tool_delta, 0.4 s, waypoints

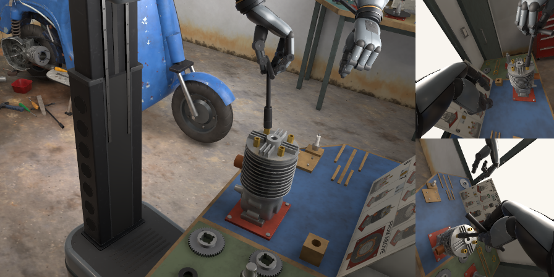R 169 372 867, -2 96 -28, 100 2 0, 0, tips 17 38 123, 24 52 124, 6 54 124, -13 57 120. L 384 411 979, -27 95 -14, -4 13 99, 8, tips 17 -30 123, 25 -63 125, 6 -44 75, -13 -40 66. Base. Camera 755, 5 55 83, 100 -9 0

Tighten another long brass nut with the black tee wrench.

R495509500507504498500t501526488i499489495m500486492r500497499 L500500500500500500501t500500500i500499500m500500500r500500500 B500500500
